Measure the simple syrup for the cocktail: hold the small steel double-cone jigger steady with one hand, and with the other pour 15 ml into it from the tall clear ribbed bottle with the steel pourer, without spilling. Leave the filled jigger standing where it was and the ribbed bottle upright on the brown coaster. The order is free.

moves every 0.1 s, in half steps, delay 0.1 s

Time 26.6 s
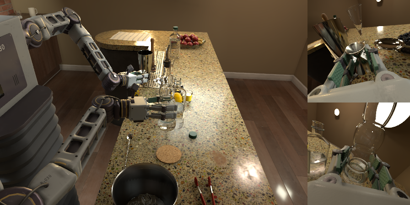C532 R520610420597508522523487403060e438605311 L487640548563522575577500436038e389566556

R513562468514506503500 L499496532500492500500
R505564482 L499496524500492500500
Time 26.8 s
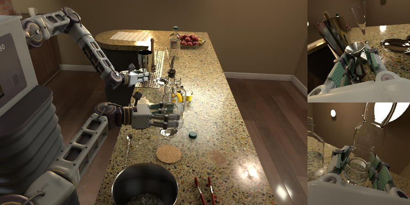C532 R522615416598509520520498402060e435608309 L488640552560523577579501439038e388565556

R498546497 L498496516
R496526498 L498496511500496500500
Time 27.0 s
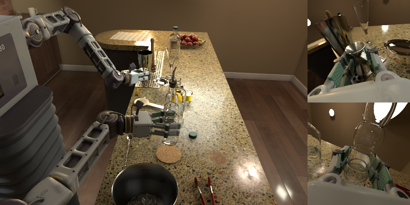C532 R524624414598509519519500402060e433611309 L488640556557523579581501441038e388565556

R496508498 L497496507
hold
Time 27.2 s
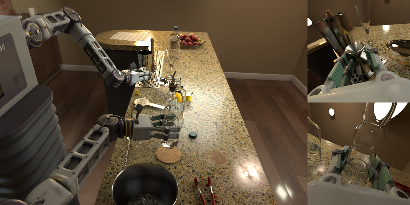C532 R524626414598509519519500402060e432612309 L488640557556523579581501442038e389565556

hold
hold
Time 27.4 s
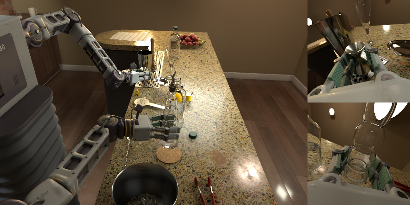C532 R523627414598509519519499402060e432612309 L488640557556523580582501442038e389565556

hold
hold
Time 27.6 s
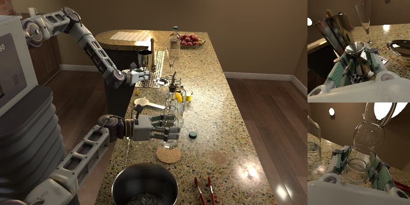C532 R523627414598509519519499402060e432612309 L488640557556523580582501442038e389565556

L496496498
hold
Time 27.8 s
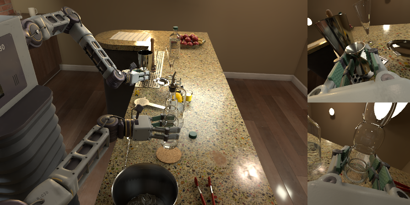C532 R523627414598509519519499402060e432612309 L488640557556523580582501442038e389565556

hold
hold
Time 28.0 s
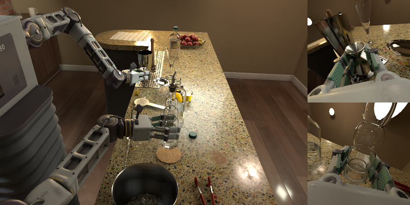C532 R523627414598509519519499402060e432612309 L488640557556523580582501442038e389565556

R498502497 L497496499
R498512497 L497498502
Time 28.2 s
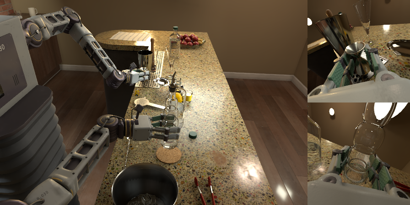C532 R523627414598509519519499402060e432612309 L488640557556523580582501442038e389565556

R500526496 L497504507
R501534497e499508510 L498508511
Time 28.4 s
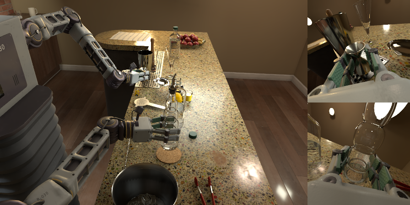C532 R524629414598509519519499402060e432613309 L488640558556523580582501442038e389565556

R499532498e501506509 L498512511
R498524497 L498514511
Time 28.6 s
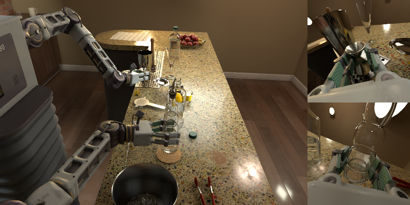C532 R524634414598509519519499402060e431614310 L488642559556523580582501442038e389566556

R496516498 L498516508
R498510497 L498514508
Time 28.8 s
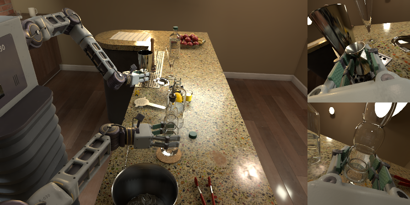C532 R524636413598509519519499402060e431614310 L488644561556523580582501442038e389566556

L498512504
R496498498 L497510502
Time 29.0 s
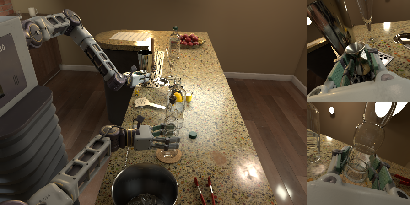C532 R524638413598509519519499402060e431615311 L488646561556523580582501442038e389568556

L497508502
L497506499
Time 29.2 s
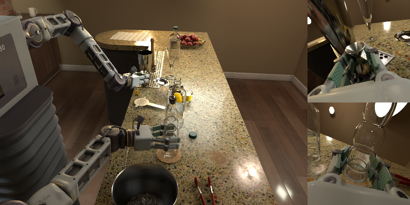C532 R524638413598509519519499402060e431615311 L488648562556523580582501442038e389569556

L496504498
L496502498
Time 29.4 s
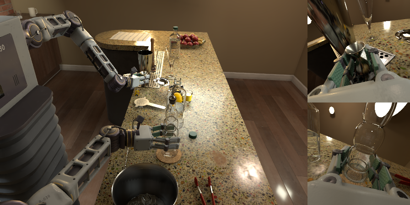C532 R524638413598509519519499402060e431615311 L488649562556523580582501442038e389569555

hold
hold
